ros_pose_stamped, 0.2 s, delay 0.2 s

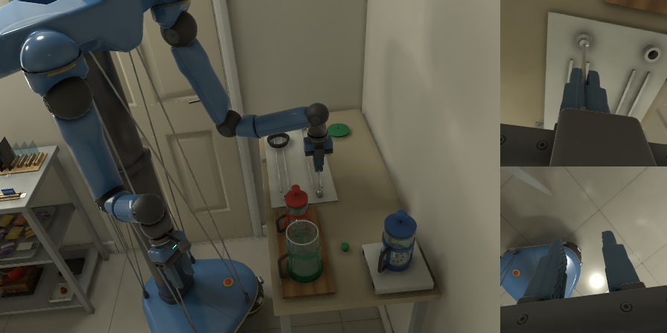R 401 -300 216, 28 -8 -96, 7 -99 10, 39. L 487 335 142, 0 0 -100, -83 -57 0, 5. Base. Camera 1020 -719 1136, -48 61 -63, 83 54 -12
right_pose: {position: {x: 0.4013, y: -0.3000, z: 0.2164}, orientation: {x: 0.988, y: 0.044, z: 0.139, w: 0.045}}
right_gripper: {position: 0.0393}
left_pose: {position: {x: 0.4873, y: 0.3347, z: 0.1420}, orientation: {x: 0.885, y: -0.466, z: -0.002, w: 0.001}}
left_gripper: {position: 0.0053}
base: {forward: 0.0000, left: 0.0000, turn_left: 0.000}

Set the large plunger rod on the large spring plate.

right_pose: {position: {x: 0.4012, y: -0.3002, z: 0.2164}, orientation: {x: 0.988, y: 0.044, z: 0.139, w: 0.045}}
left_pose: {position: {x: 0.4868, y: 0.3347, z: 0.1759}, orientation: {x: 0.885, y: -0.466, z: -0.002, w: 0.000}}
left_gripper: {position: 0.0000}
base: {forward: 0.0001, left: 0.0001, turn_left: 0.000}
